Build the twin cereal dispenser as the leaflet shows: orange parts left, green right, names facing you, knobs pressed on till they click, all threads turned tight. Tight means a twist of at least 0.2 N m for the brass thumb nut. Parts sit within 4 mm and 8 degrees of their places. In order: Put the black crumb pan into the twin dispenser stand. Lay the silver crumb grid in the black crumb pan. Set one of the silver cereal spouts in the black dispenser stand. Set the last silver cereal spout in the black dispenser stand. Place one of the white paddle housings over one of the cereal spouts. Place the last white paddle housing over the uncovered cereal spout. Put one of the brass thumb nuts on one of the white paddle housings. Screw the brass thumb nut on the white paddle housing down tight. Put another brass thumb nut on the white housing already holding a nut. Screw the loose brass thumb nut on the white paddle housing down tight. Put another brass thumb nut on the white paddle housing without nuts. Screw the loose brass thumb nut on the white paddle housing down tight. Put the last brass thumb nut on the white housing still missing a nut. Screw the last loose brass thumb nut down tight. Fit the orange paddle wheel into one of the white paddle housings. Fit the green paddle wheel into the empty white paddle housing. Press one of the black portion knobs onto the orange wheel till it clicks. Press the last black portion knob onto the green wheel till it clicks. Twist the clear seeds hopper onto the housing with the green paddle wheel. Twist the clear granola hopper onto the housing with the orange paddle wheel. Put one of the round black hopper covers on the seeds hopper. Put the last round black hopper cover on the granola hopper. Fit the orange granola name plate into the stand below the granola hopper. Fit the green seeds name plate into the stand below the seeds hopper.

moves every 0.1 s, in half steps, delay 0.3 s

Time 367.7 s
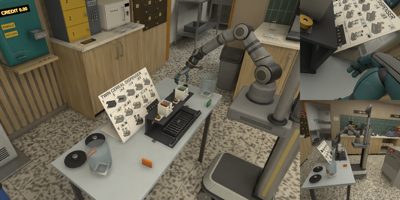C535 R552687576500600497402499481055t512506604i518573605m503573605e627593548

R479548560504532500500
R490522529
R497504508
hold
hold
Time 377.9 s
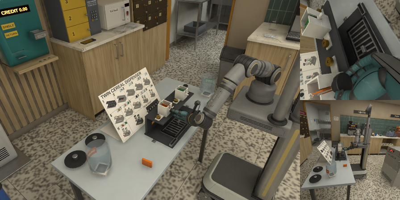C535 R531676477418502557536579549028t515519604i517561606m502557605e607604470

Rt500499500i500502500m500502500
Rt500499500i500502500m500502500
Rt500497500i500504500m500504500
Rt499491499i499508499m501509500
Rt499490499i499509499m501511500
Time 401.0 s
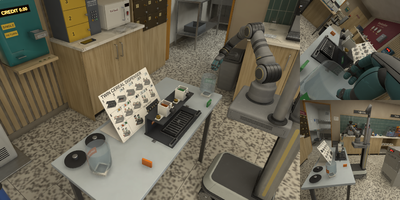C535 R614669591473594478428466440020t513523605i518556605m503555605e647591555

R498542500
R498550500
R500544500
R500540500
R500536500
R500524500
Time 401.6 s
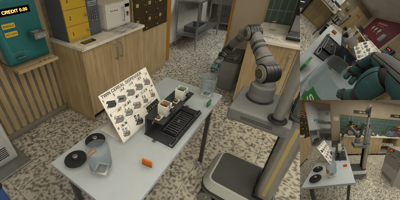C535 R614677591473594478428466440020t513523605i518556605m503555605e647595557

hold
hold
Rt500504500i500497500m500497500
Rt500506500i500495500m500495500
Rt500506500i500494500m500495500
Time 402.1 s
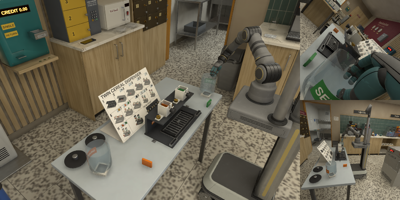C535 R614682591473594478428466440020t513523605i518556605m503555605e647597559

Rt500506500i500494500m500495500
Rt500505500i500494500m500495500
Rt500505500i500494500m500495500
Rt500505500i500494500m500494500
Rt500503499i500497499m500499499
Rt502516493i499490495m501495497
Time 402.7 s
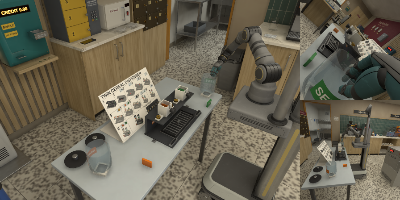C535 R614681591473594478428466440004t513531605i518547606m503547606e647597559

Rt504530483i498480488m501491494
R498498500t506538475i498476484m501487493
R498486500t506535476m501487492e492494495
R498470500t506534478i498475485m501486492
R500452500
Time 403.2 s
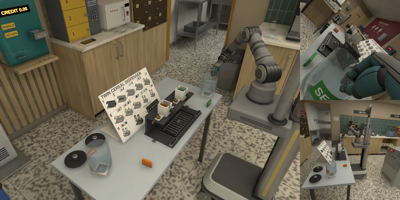C535 R614682591474594478428466440000t513535604i518544605m503546605e647597559

R500440500
R500454500
R500476500
hold
hold
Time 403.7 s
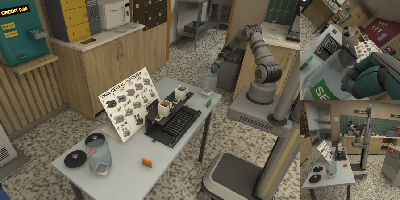C535 R614673591474594479428466440000t512536603i517544605m502545605e646592555

R500454500
R500410500
R500376500
R500374498498500498500
R496380494497500494500
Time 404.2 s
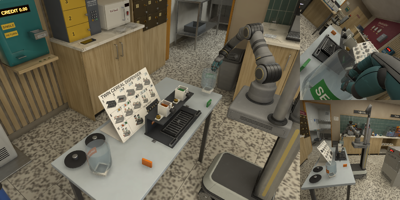C535 R614667591474594479428466440000t512536603i517544605m502545605e647589553

R493392487497502484500
R483422467493506466500
R476454450491512447500
R469484438488514435500
R468496436490516429500
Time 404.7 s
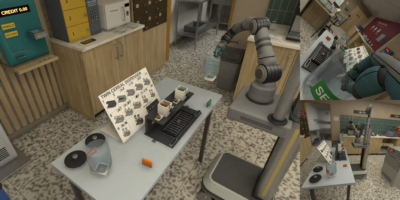C535 R613641590479595478425470441000t512536603i517544605m502545605e647579543

R468504436494518428500
R468504436500520430500
R471502438508524433500
R473500440515528437500
R475498444525530440500
